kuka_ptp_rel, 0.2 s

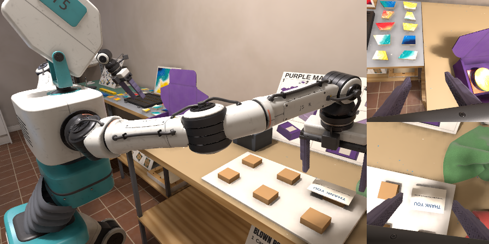R joints 119 67 -117 46 103 -85 -25, 500 -657 77, 24 0 -97, 2 -100 0, 122. L joints 138 68 -116 115 98 -73 50, 494 287 161, 49 -15 -86, 2 -98 18, 84. Torso joints 205. Base. Camera -133 -814 460, 60 72 -35, 74 -66 -8

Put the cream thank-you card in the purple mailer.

R: PTP_REL {A1 -1.96, A2 0.41, A3 0.33, A4 0.18, A5 0.48, A6 1.61, A7 -0.24}
L: PTP_REL {A1 -0.02, A2 -0.14, A3 0.01, A4 -0.04, A5 0.01, A6 0.00, A7 0.07}
